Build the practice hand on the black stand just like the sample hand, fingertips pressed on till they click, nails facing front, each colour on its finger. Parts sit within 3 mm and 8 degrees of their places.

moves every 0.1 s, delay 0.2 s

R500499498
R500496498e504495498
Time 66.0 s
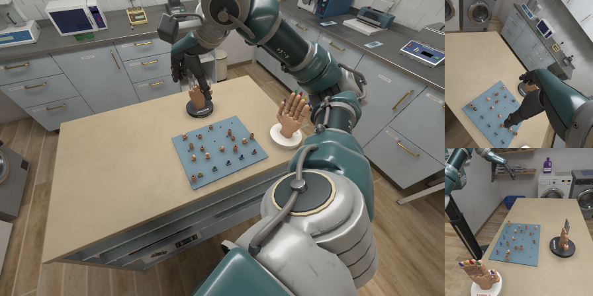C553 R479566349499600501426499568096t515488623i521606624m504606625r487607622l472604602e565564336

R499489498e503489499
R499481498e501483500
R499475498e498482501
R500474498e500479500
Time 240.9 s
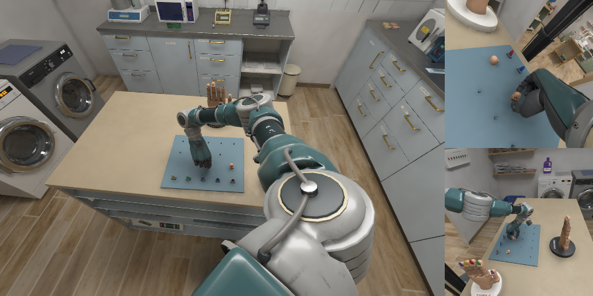C553 R479672357502600498543497410014t514526624i515568625m506543573r490540566l479540559e523585341

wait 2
Rt501501501i500497500
R500500498t501504500i500495500
Ri500495500
Rt500505500i500495500
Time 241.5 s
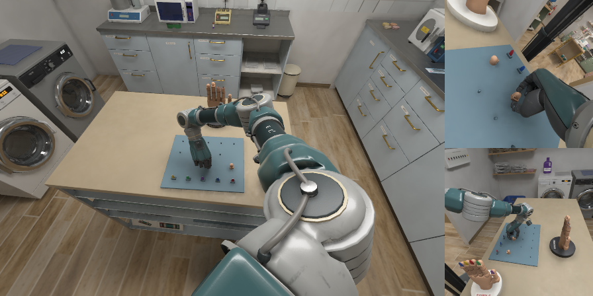C553 R479672357501600498543497410012t515527624i515565625m506543573r490540566l479540559e523585341

Ri501495500
Rt500499500i500498500
Rt501511497i502488496m500500499r500500499l500500499
Rt502523491i504477490m500500497r500500497l500500497
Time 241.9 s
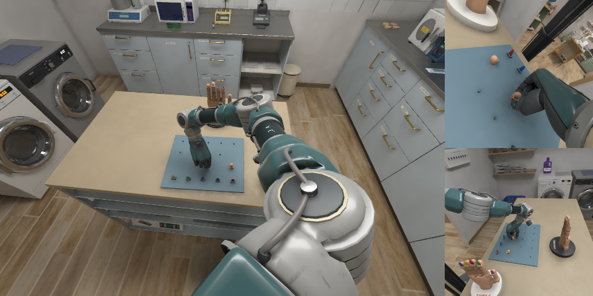C553 R479672357501600498543497410008t515530625i516562626m506543574r490540566l479540559e523585341

Rt504531486i506470485
Ri505472486m500500497r500500497l501500498
Rt504530487i505471485m500500497r500500497l501501498
R500496499i506471486m500500497l501501498
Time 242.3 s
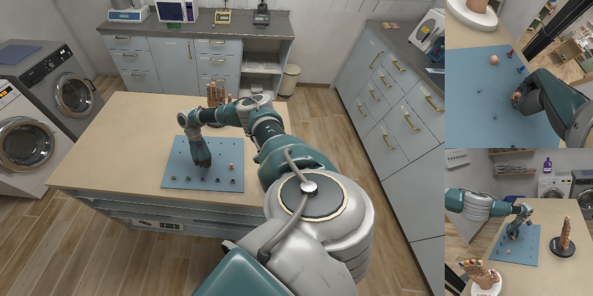C553 R479672357501600498543497410005t515532623i516560625m506543570r490540563l479540556e523585341

R500490499m500500497r500500497l500500498
R501483502m500500497l500500498
R502479507m500500497r500501497l500500498e503488504
R504479511500503500500e501488505
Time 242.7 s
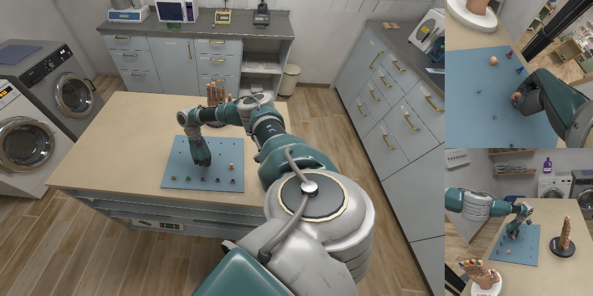C553 R479669358501600498543498410005t515532624i516560625m506544567r490540560l479540554e524583342

R503482513500508500500m500501498r500501498l500501498
R504485515500517500500
R506484519501525500500
R507482522501531500500m500501499r499501499
